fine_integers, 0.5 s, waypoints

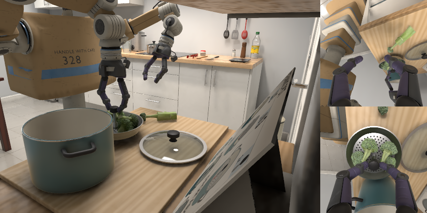R 395 -148 108, 0 1 -100, 100 6 0, 24, tips 0 -20 146, 0 21 146. L 353 119 149, -14 -47 -87, 96 -29 0, 52, tips 0 35 146, 0 -34 147. Base. Camera 870 -644 341, -50 80 -32, 85 53 2
39496,-14827,10828,-21509,-22835,-45,2419,0,-1999,14554,0,2080,14643,35303,11880,14883,22294,16527,-5803,5241,0,3458,14575,0,-3443,14651,0,0,0

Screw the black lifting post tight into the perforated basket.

39490,-14847,10667,-21263,-23065,-10,3283,0,-2487,14554,0,2482,14642,35318,11840,14892,22298,16530,-5798,5263,0,3460,14571,0,-3478,14650,3,18,1
